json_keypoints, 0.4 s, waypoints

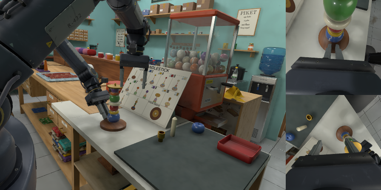R 542 -1 209, 0 0 -100, -77 64 0, 77. L 505 130 34, 14 -64 -76, -98 -21 0, 13. Base. Camera 103 -543 355, 66 71 -26, 75 -66 9
{"right": {"points": [541.8, -1.4, 329.5, 579.4, -32.0, 209.4, 504.6, 30.3, 209.6]}, "left": {"points": [488.8, 206.7, 125.2, 489.4, 127.0, 34.0, 521.5, 133.8, 34.1]}, "base": [0.0, 0.0, 0.000]}

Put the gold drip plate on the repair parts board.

{"right": {"points": [520.8, 65.4, 350.6, 544.8, 20.7, 230.4, 496.5, 111.0, 230.8]}, "left": {"points": [488.6, 205.8, 118.2, 489.2, 126.9, 26.3, 521.2, 133.8, 26.4]}, "base": [0.0, 0.1, 0.000]}
